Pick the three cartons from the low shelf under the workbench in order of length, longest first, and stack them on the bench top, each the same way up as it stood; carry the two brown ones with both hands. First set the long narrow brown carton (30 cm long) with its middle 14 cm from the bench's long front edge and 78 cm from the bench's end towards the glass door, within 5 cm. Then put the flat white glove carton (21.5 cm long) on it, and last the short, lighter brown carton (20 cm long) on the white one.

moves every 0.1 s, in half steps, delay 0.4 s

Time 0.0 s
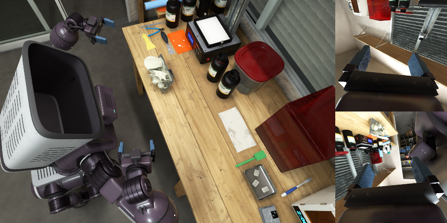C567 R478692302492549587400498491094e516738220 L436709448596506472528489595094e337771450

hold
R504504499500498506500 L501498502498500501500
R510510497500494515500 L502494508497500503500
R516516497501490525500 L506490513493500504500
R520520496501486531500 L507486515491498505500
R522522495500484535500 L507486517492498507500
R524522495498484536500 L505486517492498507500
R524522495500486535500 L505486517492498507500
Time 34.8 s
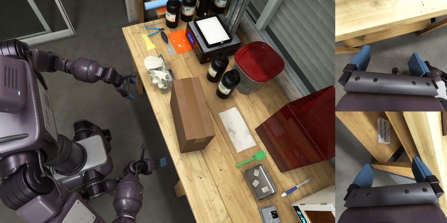C567 R499797307568564536572433485094e460725215 L460781408560580498496501400094e348746429

R496552499501500502500e510552497 L498552501e500546500
R498560499e508556500 L499560498500500500500e499548498
R499556498e508554500 L499556498e500546500
R498548499498500501500e510550497 L498548499499500502500e501544502
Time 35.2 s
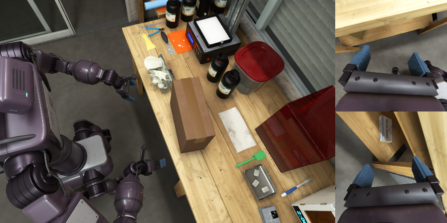C567 R498803306567566535573434485094e461730215 L460787408558581498496501400094e348750429

R500542500e511548496 L498544501e501542502
R500542500e513546496 L499542498e501542502
R498544499e513548496 L498544499e499542502
R498544499e511550496 L500544500e499542502
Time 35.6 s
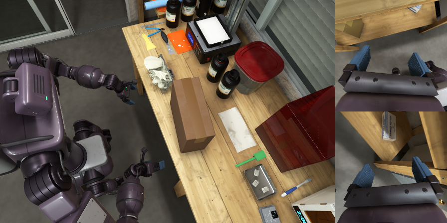C567 R497816306566566535574434485094e463741214 L459799408558581498496500400094e348760429

R500544500500500500500e513548496 L500544500e501542502
R500542500e514548498 L500542500e500542500
R500544500e512550498 L498544501e500542500
R498546501e510550497 L498544501e500542500
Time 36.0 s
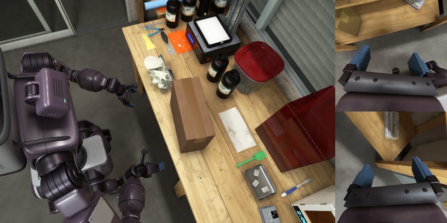C567 R496825306566567535574435486094e465751214 L459809407557582497496500400094e348769430

R500540500e511548496 L502538499e500540500
R502538499e511546496 L502538499e502540499
R502538501e511546496 L502540499e500540500
R502542501e510548499 L501542502e499540498
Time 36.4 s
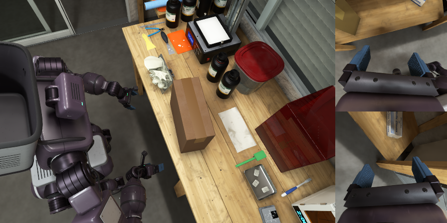C567 R496834306565567535574435486094e468761213 L458818407557582498496500400094e348777430

R502538501e510546499 L502538501e499540496
R502536501501500498500e510544499 L502538499e499538496
R502536501e508544500 L502536501501500498500e499536496
R504536501e508544500 L502536501e499536496
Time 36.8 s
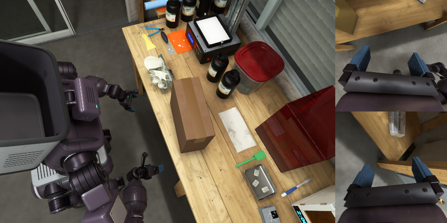C567 R496843306565567535575435486094e470771213 L459827407557582498496500400094e348786430

R507534502501500498500e508542500 L504532501501500498500e501538496
R507526502e510538499 L507526502e501536496
R505516503e510528499 L505518503501500498500e501528496
R505506503501500498500e506516500 L505506503501500496500e499516496
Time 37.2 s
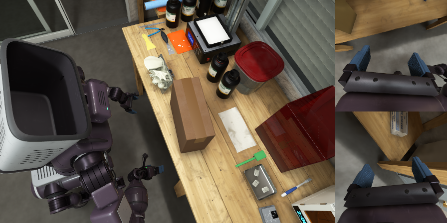C567 R497851306566566535574434486094e473781212 L459835408558582498496500400094e348794429

L502500501
hold
hold
hold
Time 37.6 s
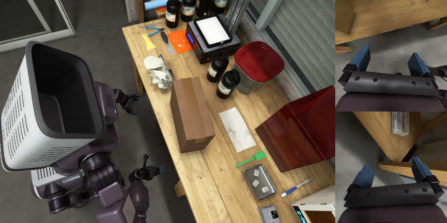C567 R498855307567565536573433485094e475788212 L460839408559581498496501400094e348801428

R502504501
R518508511498500499500 L500502500
R537514524494498495500
R560522540493494490500
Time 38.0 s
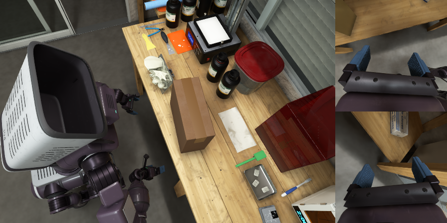C567 R499855307567564536572433485094e475789212 L460839408560580499496501400094e348802428

R576528550490492488500e537528553
R584532556490492488500e544528562
R584532556490494488500e542528562
R583532554490494488500e538528564
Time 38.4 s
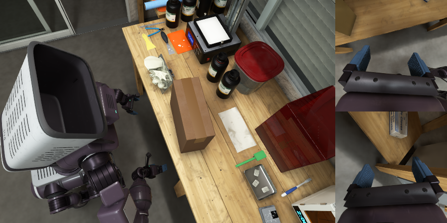C567 R504857310568564535571431487094e476791214 L460839408560580499496501400094e348802428

R584530556490492486500e539524565
R584530556488492487500e538520568
R584530556488492489500e534518571
R584530556490492488500e533516574
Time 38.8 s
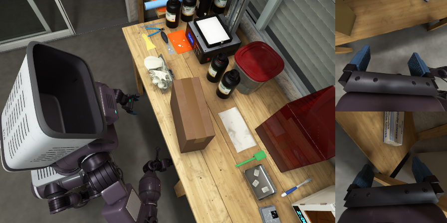C567 R522864321572560534565424496094e485797226 L460839408560580499496501400094e348801428

R584530556490492488500e532514576
R583528554491494490500e531512580
R583526554493496492500e530508583
R583526554493496492500
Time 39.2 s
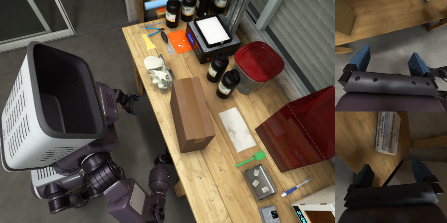C567 R540870333576556534557418506094e492801241 L460839408560580499496501400094e348802428

R585526553494496494500
R585524553494496494500
R583522552496496495500
R568520544496498495500
